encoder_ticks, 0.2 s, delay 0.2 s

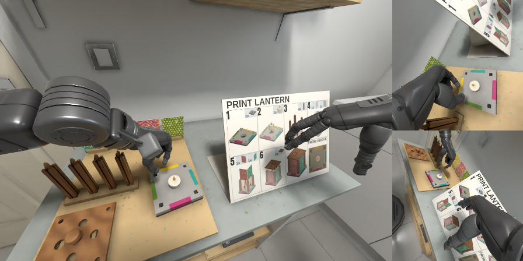R joints 134 85 -71 118 121 -93 0, 356 -318 207, 0 0 -100, 71 71 0, 96, tips 15 -12 123, 21 106 124, 4 106 125, -13 107 122, -28 104 102. L joints 128 36 -89 118 88 -67 49, 459 23 113, -2 -1 -100, -77 63 1, 9, tips 15 -29 124, 16 -63 125, 7 -43 73, -10 -40 65, -21 -39 59. Torso joints 130. Base. Head -10 21. Camera 214 -18 396, 80 -17 -58, -18 -98 4
3572,3016,1243,3391,3420,991,2045,96,15,-12,123,21,106,124,4,106,125,-13,107,122,-28,104,102,3502,2460,1032,3393,3046,1284,2600,9,15,-29,124,16,-63,125,7,-43,73,-10,-40,65,-21,-39,59,130,0,0,2048,1929,2289

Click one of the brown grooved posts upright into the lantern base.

3572,3016,1243,3390,3421,990,2045,96,15,-12,123,21,106,124,4,106,125,-13,107,122,-28,104,102,3587,2489,1011,3403,3045,1181,2771,15,15,-26,125,15,-68,125,7,-44,74,-10,-40,67,-21,-39,60,130,0,0,2048,1929,2289
